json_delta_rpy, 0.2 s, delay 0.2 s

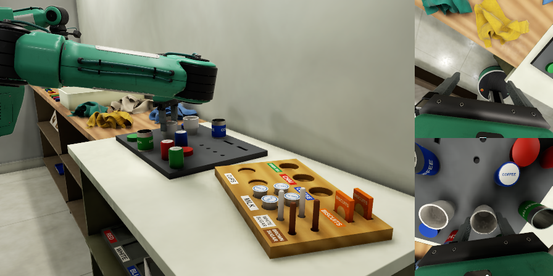R 605 -183 72, 1 0 -100, -98 -19 0, 57. L 517 288 241, 0 0 -100, 0 -100 0, 110. Base. Camera -272 -1045 378, 75 60 -28, 62 -79 -2

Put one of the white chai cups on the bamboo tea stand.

{"right": {"position": {"x": -5.0, "y": -13.2, "z": 30.2}, "grip": 0.48}}
